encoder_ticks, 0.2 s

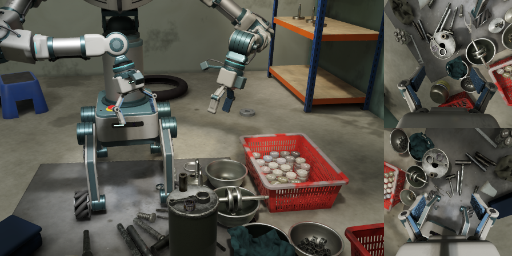R joints 84 22 -90 113 -133 77 -110, 451 38 500, 19 23 -96, 38 -91 -14, 95. L joints 27 54 -17 120 64 -82 82, 440 283 496, 9 -32 -94, -73 62 -28, 95. Torso joints 70. Camera 1444 1 906, -90 18 -41, 19 98 0
3000,2302,1024,3337,537,2925,801,95,2358,2661,1852,3415,2778,1112,2979,95,70

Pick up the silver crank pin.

2970,2317,982,3323,445,2804,721,81,2313,2589,1886,3385,2735,1185,3123,81,70
